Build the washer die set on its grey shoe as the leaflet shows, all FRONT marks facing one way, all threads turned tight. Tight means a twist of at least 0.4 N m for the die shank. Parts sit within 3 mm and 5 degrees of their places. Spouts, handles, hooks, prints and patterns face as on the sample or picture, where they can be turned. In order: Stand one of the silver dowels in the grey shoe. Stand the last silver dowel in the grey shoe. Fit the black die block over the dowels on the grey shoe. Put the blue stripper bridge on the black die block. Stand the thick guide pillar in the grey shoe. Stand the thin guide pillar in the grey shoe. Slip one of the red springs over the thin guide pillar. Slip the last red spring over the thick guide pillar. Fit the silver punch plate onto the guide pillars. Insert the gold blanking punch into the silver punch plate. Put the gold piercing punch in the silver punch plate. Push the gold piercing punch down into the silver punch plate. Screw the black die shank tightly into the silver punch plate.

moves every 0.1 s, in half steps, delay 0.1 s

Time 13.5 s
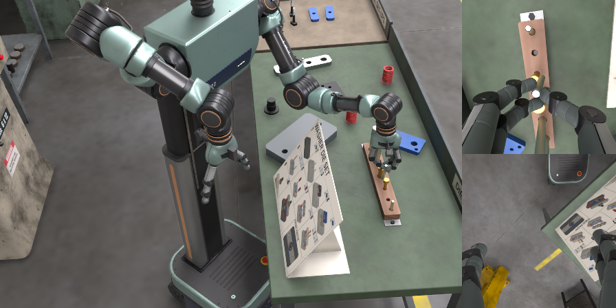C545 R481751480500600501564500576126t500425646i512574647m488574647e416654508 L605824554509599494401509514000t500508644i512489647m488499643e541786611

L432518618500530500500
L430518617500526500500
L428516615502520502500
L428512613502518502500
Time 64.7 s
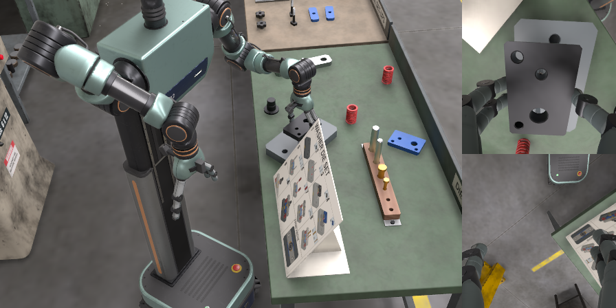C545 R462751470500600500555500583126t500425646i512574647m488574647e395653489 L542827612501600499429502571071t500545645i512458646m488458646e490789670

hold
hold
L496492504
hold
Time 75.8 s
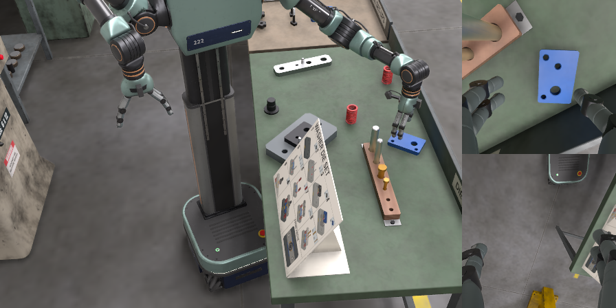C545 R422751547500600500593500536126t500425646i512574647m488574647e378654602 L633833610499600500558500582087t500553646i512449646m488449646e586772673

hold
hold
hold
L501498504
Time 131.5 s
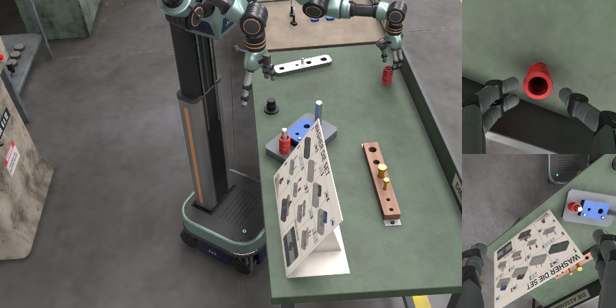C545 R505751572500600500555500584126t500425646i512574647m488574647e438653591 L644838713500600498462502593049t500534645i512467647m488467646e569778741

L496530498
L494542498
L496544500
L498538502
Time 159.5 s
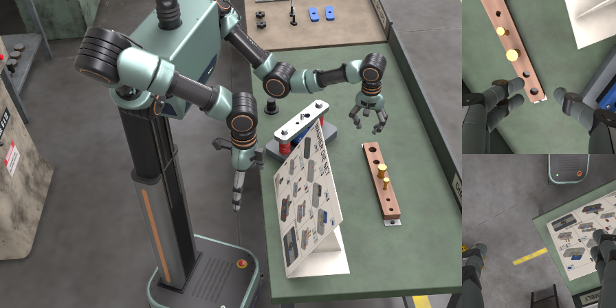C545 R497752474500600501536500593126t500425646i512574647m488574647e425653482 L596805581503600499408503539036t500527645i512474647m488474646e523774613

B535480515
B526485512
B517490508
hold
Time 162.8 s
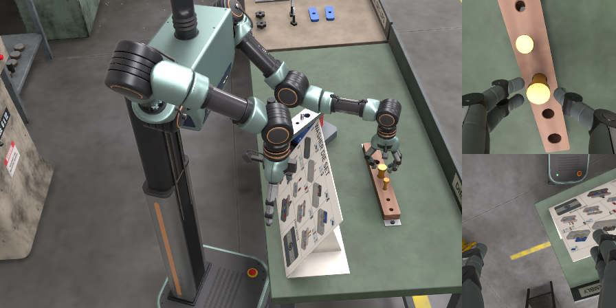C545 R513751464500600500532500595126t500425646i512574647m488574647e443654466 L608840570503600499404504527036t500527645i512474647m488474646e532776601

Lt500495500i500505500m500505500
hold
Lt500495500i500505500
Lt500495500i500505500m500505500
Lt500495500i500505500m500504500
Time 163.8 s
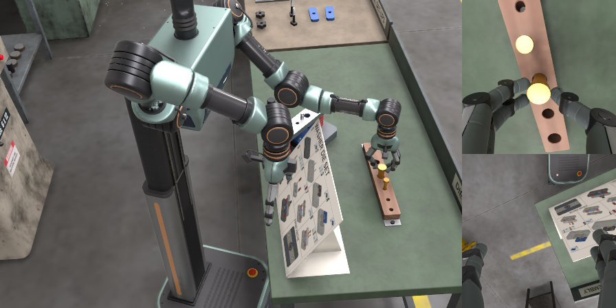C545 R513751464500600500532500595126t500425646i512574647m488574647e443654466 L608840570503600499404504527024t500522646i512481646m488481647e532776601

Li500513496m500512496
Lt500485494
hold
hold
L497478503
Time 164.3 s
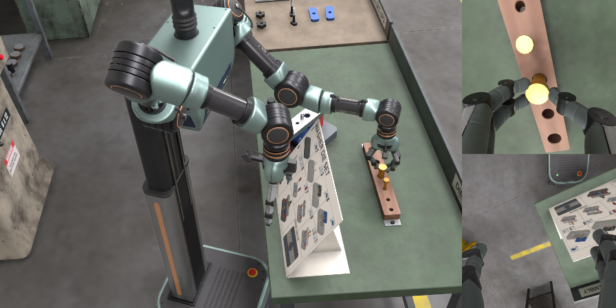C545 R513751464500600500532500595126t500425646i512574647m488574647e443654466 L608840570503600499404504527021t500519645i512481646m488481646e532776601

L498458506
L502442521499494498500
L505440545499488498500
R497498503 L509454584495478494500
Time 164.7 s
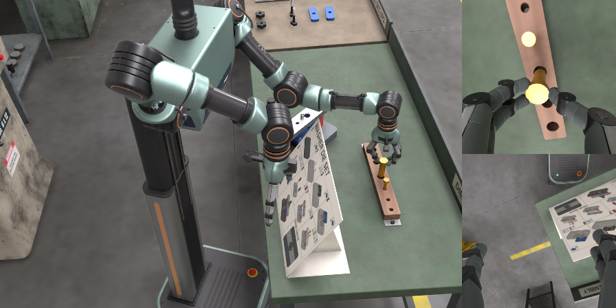C545 R513751464500600501532500595126t500425646i512574647m488574647e443654466 L608832572504600498403505524021t500519645i512481646m488481646e532777602

L510474615494472492500
L503486632495470490500
L495484630493472488500
L486478627495476488500
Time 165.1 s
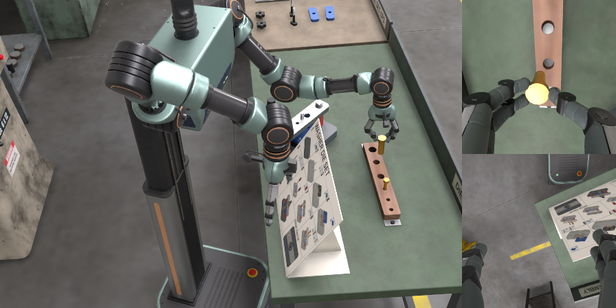C545 R513751464500600501532499595126t500425646i512574647m488574647e443654466 L610827592510599496401510507021t500519645i512481646m488481646e529783617

L474472624496478486500
L459462617498482487500
L443454608500488487500
L424446588501496490500
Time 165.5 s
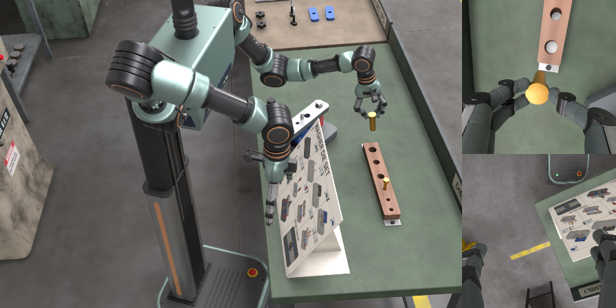C545 R513751465500600501532500595126t500425646i512574647m488574647e443654466 L604821620521598496403521490021t500519645i512481647m488481646e521787643

L406444564501504496500
L392448533501512502500
L384458512504516509500
L376466495504518514500
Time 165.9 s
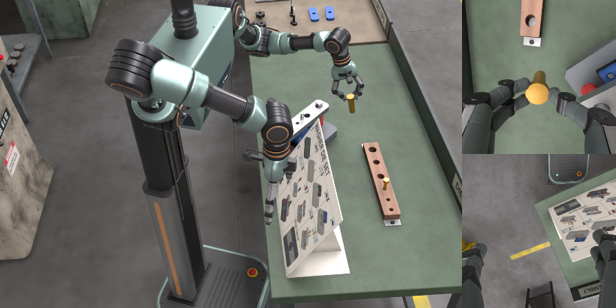C545 R513751465500600500532500595126t500425646i512574647m488574647e443653466 L584810632524597496403523494021t500519645i512481647m488481646e509777674

L377474487505520518500
L379480487504520522500
L386486490506518523500
L416494496506512516500
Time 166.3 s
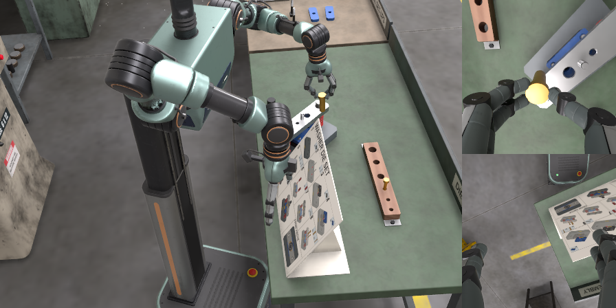C545 R513751465500600500532500595126t500425646i512574647m488574647e443653466 L562806630512599497401513507021t500519645i512481647m488481646e504759692

L450500500503506511500
L479500502
L493500502499502502500
L499498502
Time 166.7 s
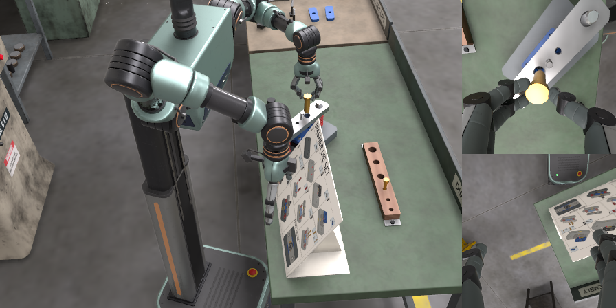C545 R513751465500600500532500595126t500425646i512574647m488574647e444653466 L549806629503600499401504513021t500519645i512481647m488481646e503752696

L500498500500500500500
hold
hold
L496506499501500496500
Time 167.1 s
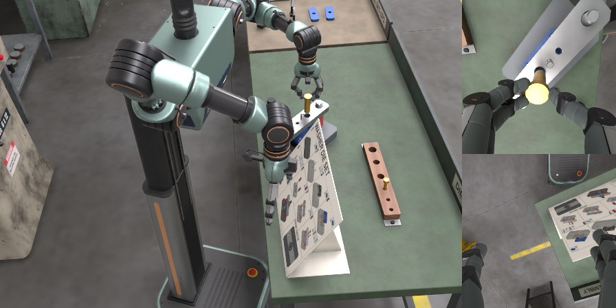C545 R513751465500600500532500595126t500425646i512574647m488574647e443653467 L550806629503600499401503514021t500519645i512481647m488481646e503752695

L494516498500500494500
L494522498
L496522501
L496520501
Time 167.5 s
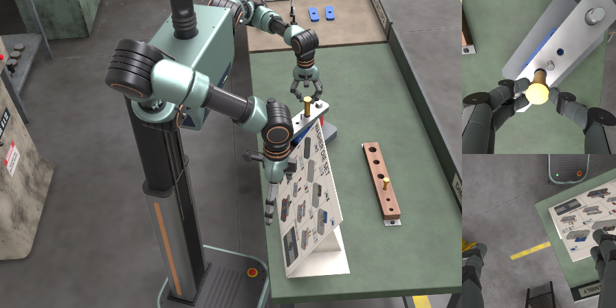C545 R513751465500600500532500595126t500425646i512574647m488574647e443653466 L549810629506600499401506514021t500519645i512481647m488481646e501756695

L498518501
L498514501
hold
hold
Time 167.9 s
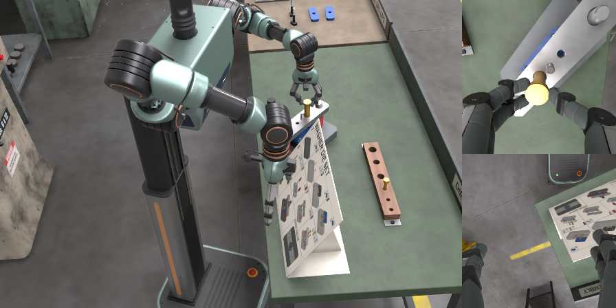C545 R512751464500600500532500595126t500425646i512574647m488574647e444653466 L549813628506600499401506514020t500519645i512481646m488481646e497761692

hold
L500518508t500483493i500516494m500516494
L499528512t500473487i500524490m500524490
L497542510t500470484i500526488m500526488
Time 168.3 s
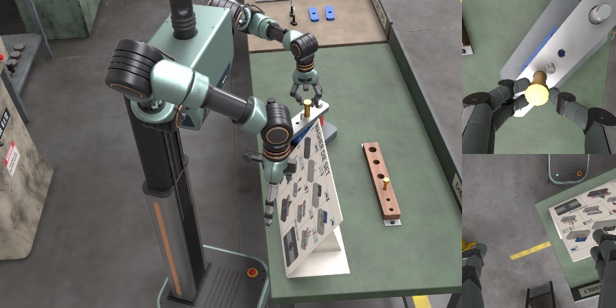C545 R513751464500600500532500595126t500425646i512574647m488574647e444653467 L549814629506600499401506514020t500519645i512482646m488481646e497762692

L498550506t500469484
L498556506
L498554506
L498548506
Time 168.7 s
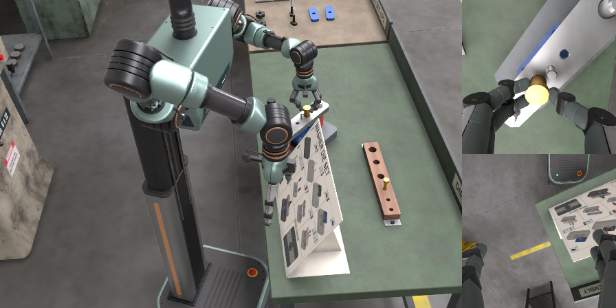C545 R512751464500600500532500595126t500425646i512574647m488574647e444653467 L549822629506600499401507514019t500518644i512482645m488482646e492769688

L498540506
L498528506
L498520508t500469483m500525489
hold
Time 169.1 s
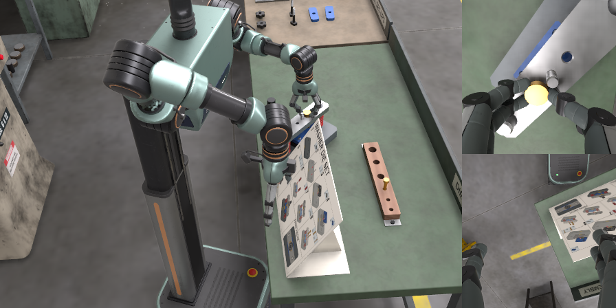C545 R512751464500600500532499595126t500425646i512574647m488574647e444653467 L549826629506600499401507514019t500517644i512482646m488481646e488774684

hold
L499508504t500477489i500520493m500520493
L498496501t500492497i500507498m500507498
L498496501t500501500i500499500m500499500
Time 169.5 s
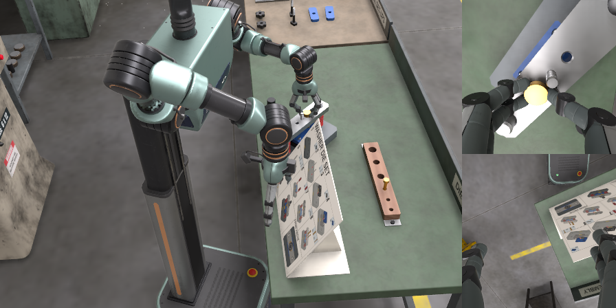C545 R512752464500600501532500595126t500425646i512574647m488574647e444653467 L549826629506600499401506514019t500517644i512481646m488481646e488774684

L496494501t500502500i500498500m500498500
L498478501t500502500i500497500m500497500
L504464501502500501500t500503500i500496500m500496500
L524468497501500504500t500514501i500488500m500488500
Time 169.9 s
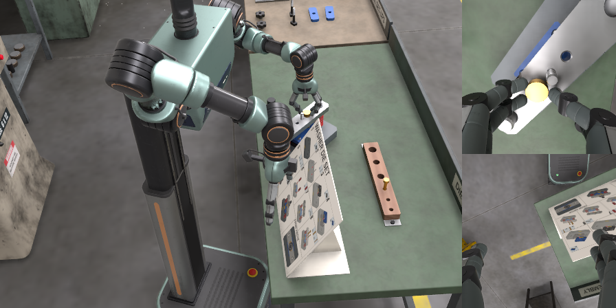C545 R513751465500600500532500595126t500425646i512574647m488574647e443653467 L549823629506600499401506514025t500520644i512478646m488478646e489773685

L543484494500500506500t500517501i500484500m500485500
L550498494502500507500t500515501
L542506493503500505500i500492500
L522512496501500502500t500504500
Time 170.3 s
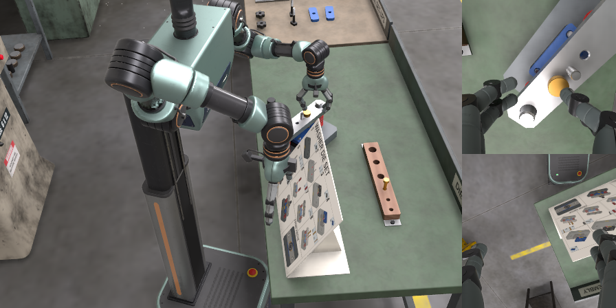C545 R513751465500600500532500595126t500425646i512574647m488574647e444653467 L557820628501600500401501513055t500536645i512464646m488464646e495779677

L506518500
L499518504500500500500
L498522506
L500528506
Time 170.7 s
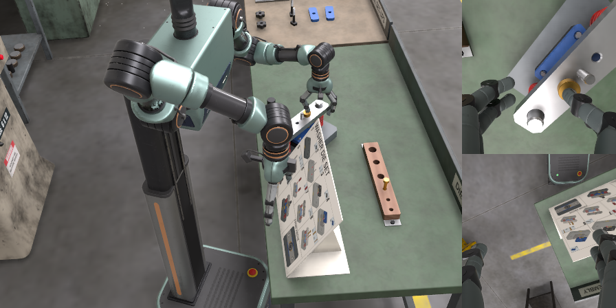C545 R512751464500600500532500595126t500425646i512574647m488574647e443653466 L560822628500600500401500514058t500538644i512462646m488463646e497783672

L503530505t500502501
Lt500503502m500499501
hold
L498524506t500503503
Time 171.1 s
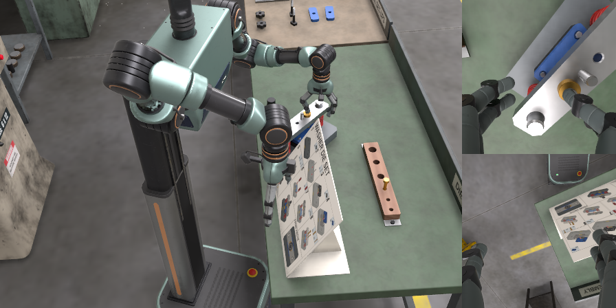C545 R512752464500600501532499595126t500425646i512574647m488574647e444653466 L560824627498600501401498514059t500538644i512462646m488462646e497784670

hold
L498522506t500498502i500504500m500504499
L497512503t500489501i500512500m500512499
L497498503m500512500
L503486505500490492500t500488500i500512500m500512500
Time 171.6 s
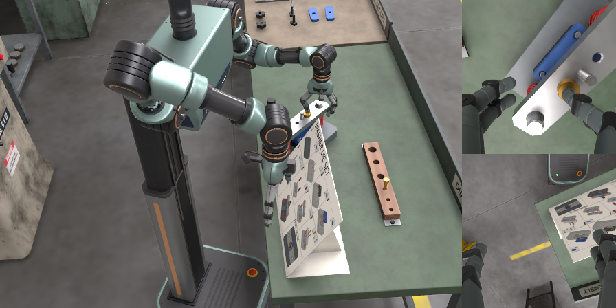C545 R512752464500600501532499595126t500425646i512574647m488574647e444653467 L560824627497600501401497514057t500538645i512464646m488463646e497785669

L508474509500480494500t500489500i500505500m500510500
L516472517501466496500t500495500i500505500m500505500
L524478526501454496500t500496500i500504500m500504500
L524486526501452496500t500493498i500507499m500505499
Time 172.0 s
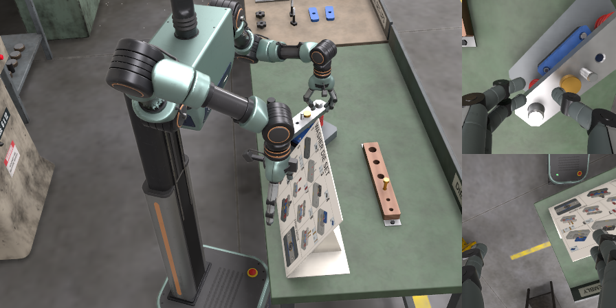C545 R513751465500600500532500595126t500425646i512574647m488574647e443653467 L562820630500600501400500500030t500524645i512476646m488478646e499781674

L519490520501460498500t500498500i500503500m500502500
L511494512501476498500t500493498i500505499m500505499
Lt500502501i500499501m500499501
hold
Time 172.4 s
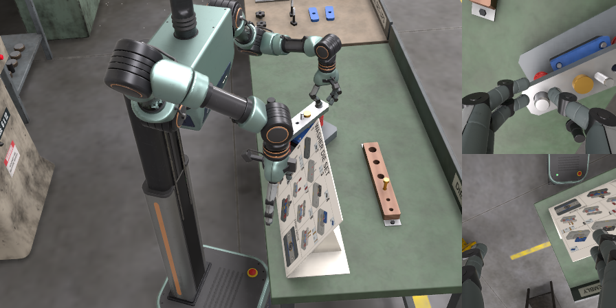C545 R513751465500600500532500595126t500425646i512574647m488574647e443653466 L566818634501600502404501472022t500519645i512481646m488481646e503777677

hold
Li500499500
hold
B502498496
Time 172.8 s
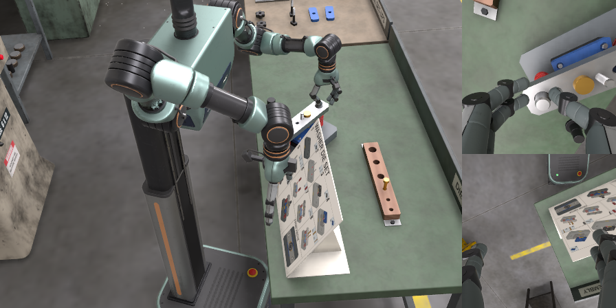C545 R513751465500600500532500595126t500425646i512574647m488574647e443653467 L566818634501600502404502472024t500521645i512480647m488480647e503777677

B508492484
B516484468
B525475451
L501498486 B530468440
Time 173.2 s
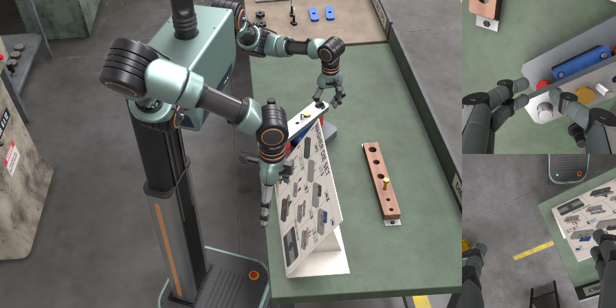C545 R509750460500600500536500593126t500425646i512574647m488574647e441653463 L570818626502600501403502476024t500521645i512480647m488480647e509777671

B534464432
B534463431
B533464431
B528469439
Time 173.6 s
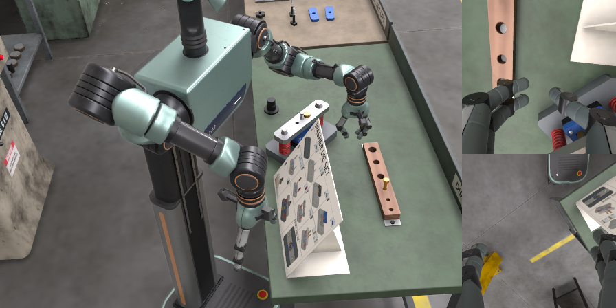C545 R495752429500600501553499585126t500425646i512574647m488574647e427654447 L586818581502600502400502495024t500521645i512480647m488480647e533777639

L492496510500500500500 B522477453
B515485469
B507493485
hold
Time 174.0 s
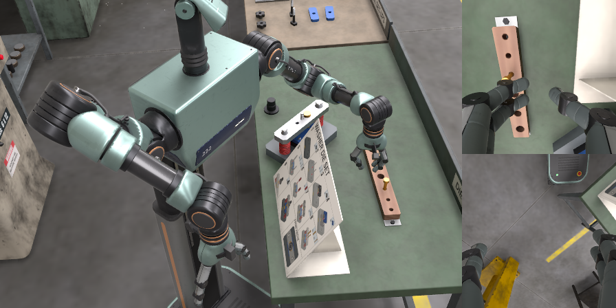C545 R478752410500600501565499576126t500425646i512574647m488574647e414654438 L590817547502600502400502509024t500521645i512480647m488480647e547777613

hold
hold
hold
hold
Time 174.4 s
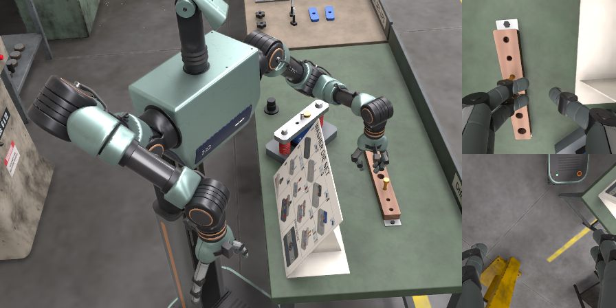C545 R478751412500600500565500576126t500425646i512574647m488574647e414653438 L591818548502600502400501510024t500521645i512480647m488480647e548777612

L497498494
hold
hold
hold
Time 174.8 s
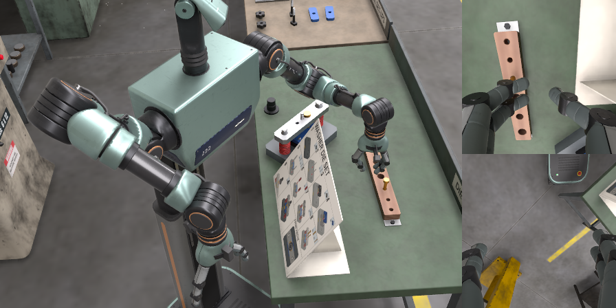C545 R478752410500600501565500576126t500425646i512574647m488574647e414653438 L591818547502600502400501510024t500521645i512480647m488480647e548777611

hold
L509510507500480498500
L523520510500458498500
L536524515500446498500
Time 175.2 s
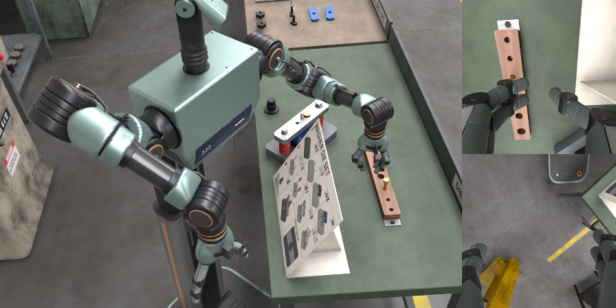C545 R478751411500600500565500576126t500425646i512574647m488574647e414653438 L591819548502600502400502504024t500521645i512480647m488480647e548777612

L544520518500442496500
L548522521500438496500
L547526524500438496500
L542536522500440496500
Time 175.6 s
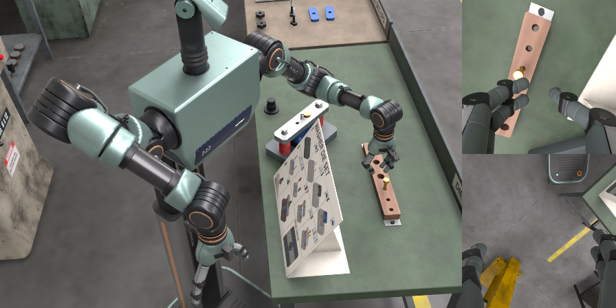C545 R478751410500600500565500576126t500425646i512574647m488574647e414653438 L600824551503600503407504464024t500521645i512480647m488480647e549776611

L534548517500446496500
L521546510500464496500
L508538503500480496500
L500520500
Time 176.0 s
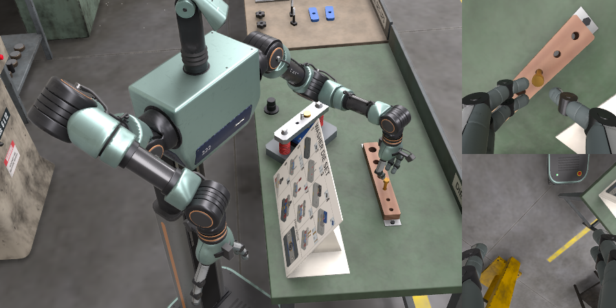C545 R478751411500600500565500576126t500425646i512574647m488574647e414653438 L608833555503600504426505432024t500521645i512480647m488480647e549779608

hold
L496498502500500500500
hold
L498500502
